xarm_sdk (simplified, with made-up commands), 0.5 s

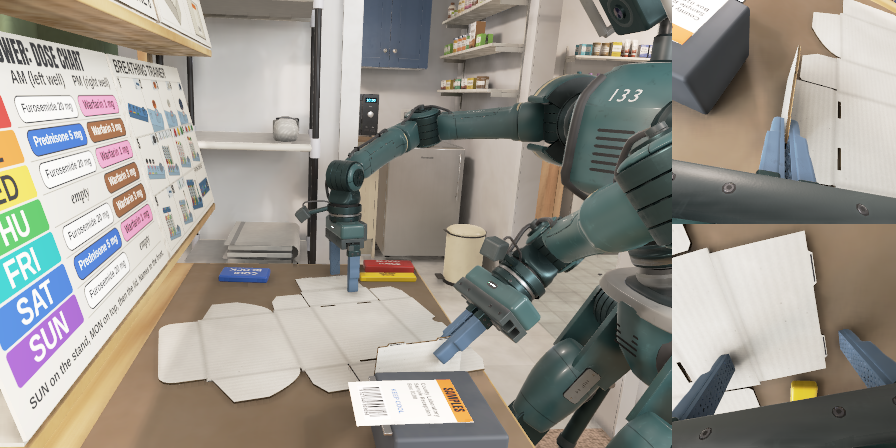R 495 -203 24, -2 4 -100, 23 -97 -4, 106. L 398 186 62, 73 14 -67, 24 -97 5, 2. Base. Camera 596 795 387, -8 -97 -24, -100 7 3
right.set_servo_cartesian([494.7, -203.4, 23.7, -177.7, 0.5, 13.3])
right.set_gripper_position(823)
left.set_servo_cartesian([398.0, 185.7, 62.4, 175.5, -47.9, 17.0])
left.set_gripper_position(17)
base.move(0.0, 0.0, 0.0)

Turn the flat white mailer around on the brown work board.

right.set_servo_cartesian([488.1, -179.7, 22.7, -176.9, 0.6, 13.7])
left.set_servo_cartesian([398.4, 185.9, 62.1, 175.7, -48.0, 16.7])
left.set_gripper_position(0)
